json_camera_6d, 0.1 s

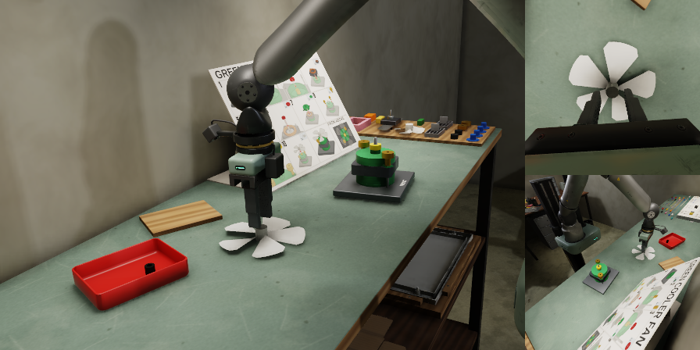R -4 71 897, 7 94 32, 43 -32 84, 36. Base. Camera 404, -7 -94 -33
{"arm": {"position": [-0.004, 0.071, 0.897], "rotation": [-0.899, -0.083, 0.430, 0.433, -0.320, 0.842], "gripper": 0.036}, "base": [0.000, 0.000, 0.000]}

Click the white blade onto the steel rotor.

{"arm": {"position": [-0.003, 0.076, 0.898], "rotation": [-0.899, -0.084, 0.430, 0.433, -0.320, 0.843], "gripper": 0.036}, "base": [0.000, 0.000, 0.000]}
